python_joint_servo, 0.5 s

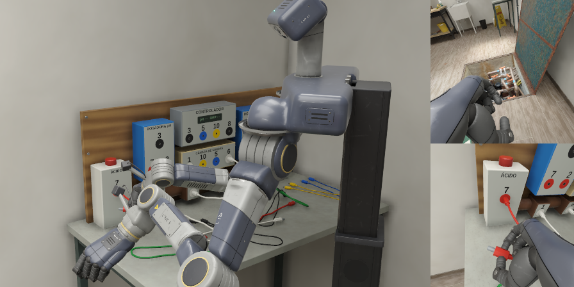R joints 13 33 -50 82 -19 -87 110, 598 -136 121, 45 17 -87, 40 -92 2, 2, tips 18 34 106, 18 58 107, 6 46 62, -10 44 55, -22 42 50. L joints 69 48 -101 113 3 -89 115, 486 273 140, 39 -16 -91, -43 -90 -2, 12, tips 17 -27 106, 17 -66 108, 7 -43 74, -10 -40 66, -21 -39 60. Torso joints 645. Base. Camera -121 1257 769, 28 -92 -26, -95 -30 1
right.servo_j([0.225, 0.571, -0.868, 1.435, -0.333, -1.516, 1.923])
right.gripper.move(0.002)
right.move_thumb(0.018, 0.034, 0.106)
right.move_index(0.018, 0.058, 0.107)
right.move_middle(0.006, 0.046, 0.062)
right.move_ring(-0.010, 0.044, 0.055)
right.move_little(-0.022, 0.042, 0.050)
left.servo_j([1.207, 0.837, -1.759, 1.968, 0.056, -1.549, 2.007])
left.gripper.move(0.012)
left.move_thumb(0.017, -0.027, 0.106)
left.move_index(0.017, -0.066, 0.108)
left.move_middle(0.007, -0.043, 0.074)
left.move_ring(-0.010, -0.040, 0.066)
left.move_little(-0.021, -0.039, 0.060)
torso.move(0.645)
base.move(0.000, 0.000, 0.000)

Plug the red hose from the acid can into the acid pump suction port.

right.servo_j([0.256, 0.668, -0.742, 1.406, -0.420, -1.961, 2.101])
right.gripper.move(0.000)
right.move_thumb(0.022, 0.062, 0.086)
right.move_index(0.025, 0.032, 0.085)
right.move_middle(0.006, 0.045, 0.063)
right.move_little(-0.022, 0.043, 0.050)
left.gripper.move(0.013)
